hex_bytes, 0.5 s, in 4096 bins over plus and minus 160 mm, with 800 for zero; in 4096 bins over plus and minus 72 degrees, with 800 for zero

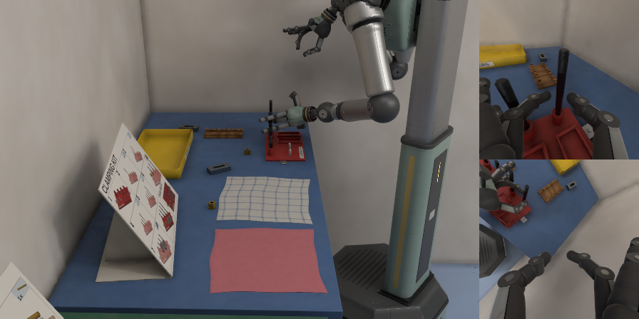R 243 542 2139, -59 80 7, -62 -51 60, 24, tips 0 -22 145, 23 103 129, 0 20 147, -23 100 131. L 116 773 1981, -83 27 49, 51 1 86, 24, tips 0 21 145, 23 -100 131, 0 -20 147, -23 -97 134. Base. Camera 1699, -1 43 90, 100 2 0

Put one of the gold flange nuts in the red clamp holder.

8037FB7FA800800800CDF80080080080080080080080080080080080090380D73B8107E48A5BDB8008417FF8008008008007D68058007FD7FD800800800
